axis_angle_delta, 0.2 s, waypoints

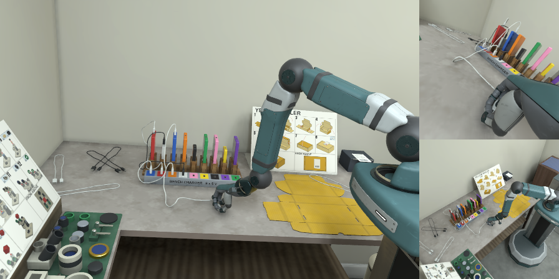R 456 -354 -2, 28 7 -96, 43 -90 6, 0, tips 17 40 106, 19 51 108, 7 43 69. Base. Camera 616 741 707, -9 -93 -37, -99 6 10

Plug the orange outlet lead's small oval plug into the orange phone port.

position: -0.5 -0.1 0.0; rotation: -0.40 0.56 0.73 8.9; thumb: 0.0 0.2 -0.1; index: 0.0 -0.2 -0.1; middle: 0.0 0.0 0.1
base: 0.0 0.0 0.0
